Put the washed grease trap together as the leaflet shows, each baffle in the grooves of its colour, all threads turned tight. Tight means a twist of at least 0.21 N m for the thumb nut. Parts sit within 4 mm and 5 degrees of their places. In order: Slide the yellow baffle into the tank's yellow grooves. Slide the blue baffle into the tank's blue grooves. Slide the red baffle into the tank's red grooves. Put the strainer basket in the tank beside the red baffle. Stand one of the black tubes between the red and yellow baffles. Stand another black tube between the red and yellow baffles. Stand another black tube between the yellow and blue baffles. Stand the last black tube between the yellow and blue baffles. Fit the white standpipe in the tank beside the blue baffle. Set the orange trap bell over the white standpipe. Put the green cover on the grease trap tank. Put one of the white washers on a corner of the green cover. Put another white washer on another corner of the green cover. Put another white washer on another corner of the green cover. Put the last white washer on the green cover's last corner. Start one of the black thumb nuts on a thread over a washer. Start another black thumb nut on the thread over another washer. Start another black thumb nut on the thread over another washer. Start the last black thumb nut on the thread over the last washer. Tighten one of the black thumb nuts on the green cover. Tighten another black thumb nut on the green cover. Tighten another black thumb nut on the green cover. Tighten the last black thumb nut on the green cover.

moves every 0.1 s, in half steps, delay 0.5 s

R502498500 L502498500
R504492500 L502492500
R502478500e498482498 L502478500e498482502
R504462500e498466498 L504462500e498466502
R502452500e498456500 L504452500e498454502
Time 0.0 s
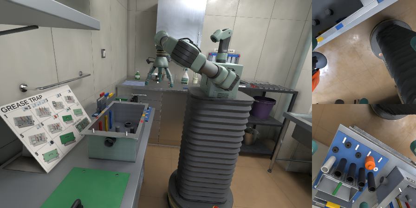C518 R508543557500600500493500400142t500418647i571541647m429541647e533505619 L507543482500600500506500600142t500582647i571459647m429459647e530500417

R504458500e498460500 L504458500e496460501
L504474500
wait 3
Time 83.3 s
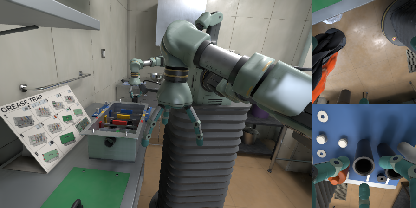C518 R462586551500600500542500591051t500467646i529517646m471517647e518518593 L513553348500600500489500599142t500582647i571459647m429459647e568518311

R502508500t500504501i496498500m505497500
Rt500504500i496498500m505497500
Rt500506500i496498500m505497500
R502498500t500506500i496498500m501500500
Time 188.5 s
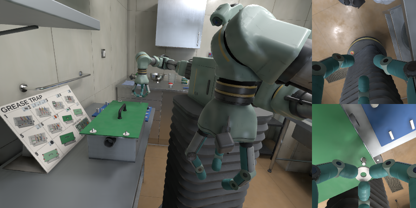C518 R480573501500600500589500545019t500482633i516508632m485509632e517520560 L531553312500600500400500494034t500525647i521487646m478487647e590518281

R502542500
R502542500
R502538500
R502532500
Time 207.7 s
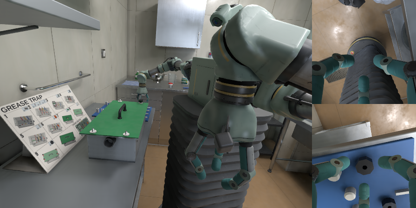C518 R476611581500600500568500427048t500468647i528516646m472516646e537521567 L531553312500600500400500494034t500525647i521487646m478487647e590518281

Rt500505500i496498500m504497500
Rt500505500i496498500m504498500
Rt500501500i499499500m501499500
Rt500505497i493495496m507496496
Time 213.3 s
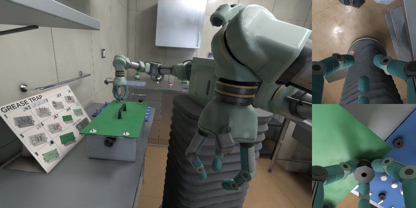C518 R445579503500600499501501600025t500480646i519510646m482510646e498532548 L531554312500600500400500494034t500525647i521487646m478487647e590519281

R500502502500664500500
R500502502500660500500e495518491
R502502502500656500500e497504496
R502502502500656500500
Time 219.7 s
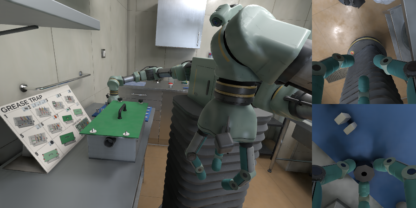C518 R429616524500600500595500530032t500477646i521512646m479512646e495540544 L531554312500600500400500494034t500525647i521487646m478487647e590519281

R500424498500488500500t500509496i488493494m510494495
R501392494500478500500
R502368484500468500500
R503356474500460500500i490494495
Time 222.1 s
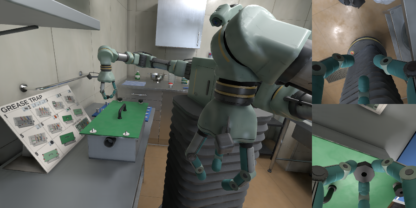C518 R431568473500600500517500598026t500480646i519511646m482511645e478515525 L531554312500600500400500494034t500525647i521487646m478487647e590519281

R516502387500448500500
R516500383500448502500
R517498377500448502500
R518494371498448502500t500509496m508494496
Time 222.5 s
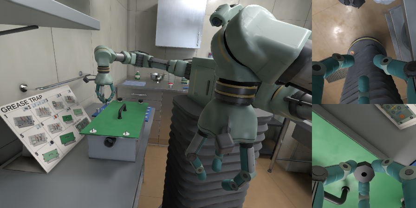C518 R433568457500600500489500599026t500480646i519511646m482511645e473514515 L531554312500600500400500494034t500525647i521487646m478487647e590519281

R517488365498448500500e484496371
R517484359498450500500
R517484359500454500500
R517488365500462502500
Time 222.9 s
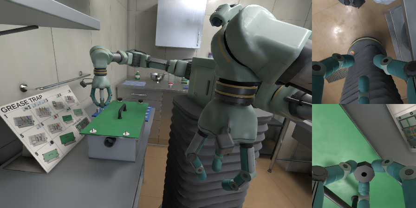C518 R435569439500600500463500593026t500480646i519511646m482511645e468513501 L531554312500600500400500494034t500525647i521487646m478487647e590519281

R514494389500470502500
R510498417498480502500
R506498452
hold
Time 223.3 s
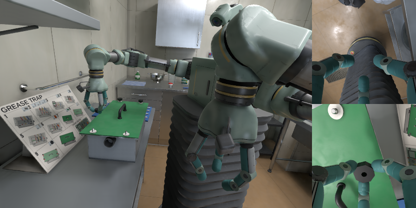C518 R437568419500600500439500579026t500480646i519511646m482510645e466512484 L531554311500600500400500494034t500525647i521487646m478487647e590519281

hold
hold
hold
hold
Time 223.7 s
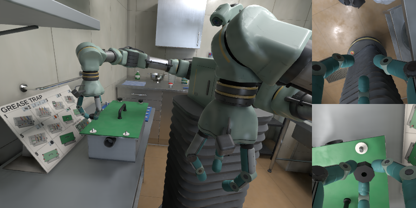C518 R439567400500600500426500567026t500480646i519511646m482510645e467510465 L531554311500600500400500494034t500525647i521487646m478487647e590518281

hold
hold
R503498504
R503498506
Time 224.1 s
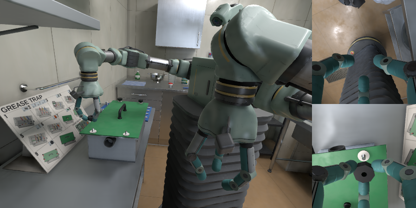C518 R439567397500600499424500565026t500480646i519511646m482510645e467510463 L531554312500600500400500494034t500525647i521487646m478487647e590518281

hold
hold
hold
hold
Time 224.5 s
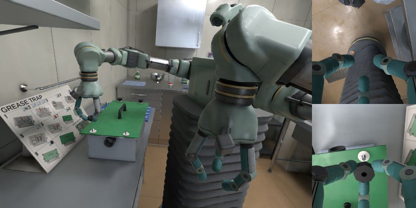C518 R439567397500600499424500565026t500480646i519511646m482510645e467510462 L531554311500600500400500494034t500525647i521487646m478487647e590518281

R501504504500500498500i491493496m508493497
R503512504
R503528504498500498500
R503540504
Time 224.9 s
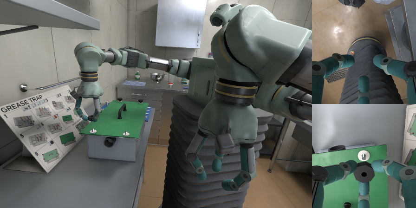C518 R439567397500600499424500565026t500480646i519511646m482510645e467510463 L531554312500600500400500494034t500525647i521487646m478487647e590518281

R503548504
R501548504
R501540504
R502532502
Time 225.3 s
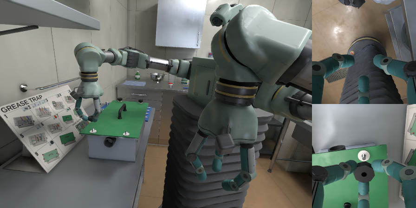C518 R439568397500600499424501565026t500480646i519511646m481510646e467511463 L531554312500600500400500494034t500525647i521487646m478487647e590518281

R504520502500512500500
R504510502500532500500
R504502502500574500500
R502502502500614500500t500511496i489492495m510493495e500528498
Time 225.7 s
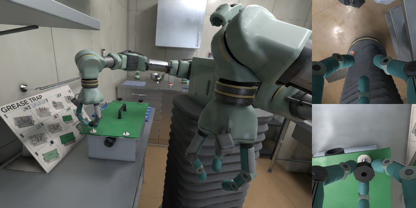C518 R439574398501600499424502565026t500480646i519511646m481510646e466515464 L531554312500600500400500494034t500525647i521487646m478487647e590518281

R502502502500646500500t500512495i488491494m511492494
R502502502500662500500t500513494i486490493m513491493
R502502502500668500500m512490493
R502502502500670500500i486491493e503534494
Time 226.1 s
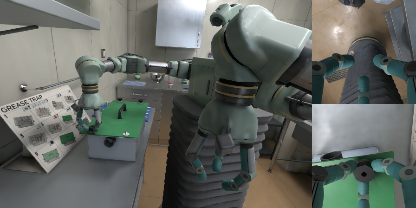C518 R439578397501600499428502569026t500480646i519510646m482510646e466518464 L531554311500600500400500494034t500525647i521487646m478487647e590518281

R500502502500670500500
R500500502500670500500
R500500502500672500500e504536482
R500500504500672500500
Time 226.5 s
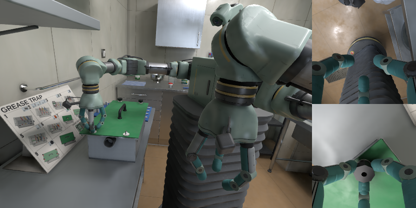C518 R439578397500600498483502599025t500480646i519510646m482510646e466521464 L531554312500600500400500494034t500525647i521487646m478487647e590518281

R500502504500672500500
R500500504502672500500
R501500504502670500500
R501500504502666500500
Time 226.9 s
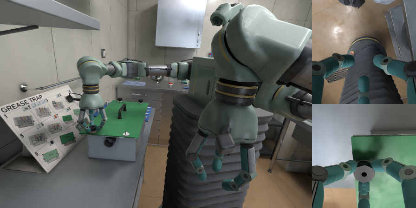C518 R439579397499600499565502576025t500480646i519510646m482510646e466526463 L531554312500600500400500494034t500525647i521487646m478487647e590518281

R501500504500664500500e504514484
R501500506500664500500e503508490
R501500506500664500500
R501500506500664500500e501504490
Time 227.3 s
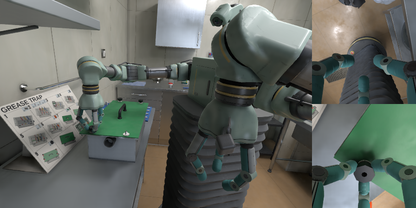C518 R439579397499600500600502497025t500480646i519510646m482510646e466530462 L532554311500600500400500494034t500525647i521487646m478487647e590518281

R501500506500664500500
R503500504500662500500e503508494
R503500504500634500500
R503500504500588500500
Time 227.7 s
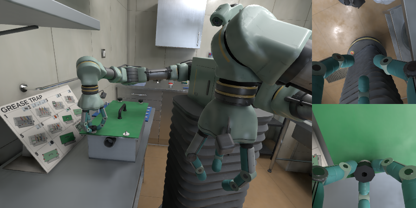C518 R439579397500600502564502423025t500480646i519510646m482510646e467533460 L531554311500600500400500494034t500525647i521487646m478487647e590518281

hold
hold
hold
hold
